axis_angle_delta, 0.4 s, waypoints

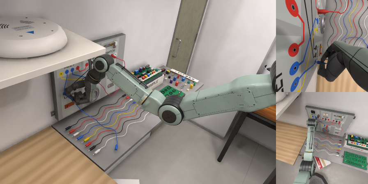R 546 638 175, 4 90 -43, 19 -43 -88, 0, tips 21 42 128, 25 66 131, 8 54 76, -14 52 68. Base. Camera -302 610 790, 78 -29 -55, -26 -96 13

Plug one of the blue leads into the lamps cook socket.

position: 0.4 0.3 0.0; rotation: 0.76 0.48 -0.44 0.1; thumb: 0.2 1.1 -0.5; index: 0.2 -1.1 -0.6; middle: 0.0 0.0 0.0; ring: 0.0 0.0 0.1
base: 0.0 0.0 0.0
